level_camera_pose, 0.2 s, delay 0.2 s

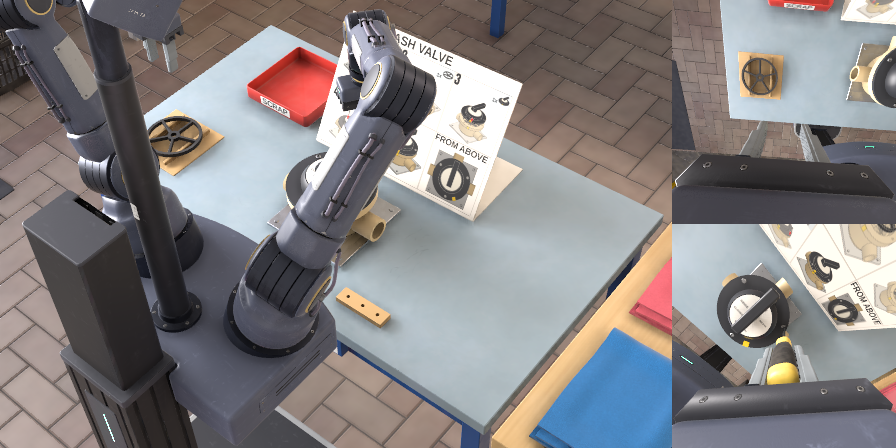R -1 1280 1444, 0 100 0, 97 0 25, 29. L -407 1232 1617, 0 100 0, 76 0 -65, 46. Base. Camera 1540, -4 73 68, 100 5 0
R500820611500600500597500525029 L398808654500600500576500435046 B500500500

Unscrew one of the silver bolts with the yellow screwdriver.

R499820611500600500575500434000
